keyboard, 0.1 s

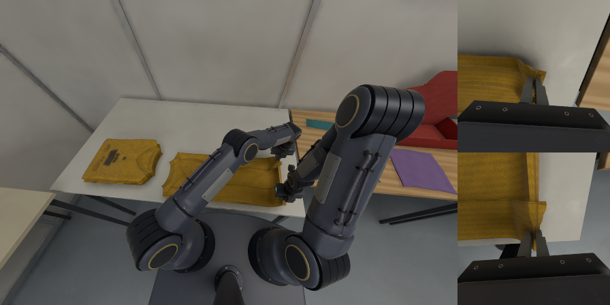R 255 725 225, 0 100 0, 100 0 -7, 8. L 270 726 445, 0 100 0, 100 0 -8, 4. Base. Head 6 56. Camera 795, 0 83 56, 100 0 0

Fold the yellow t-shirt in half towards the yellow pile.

R> a7 r6 x4 L> a7 r6 x4
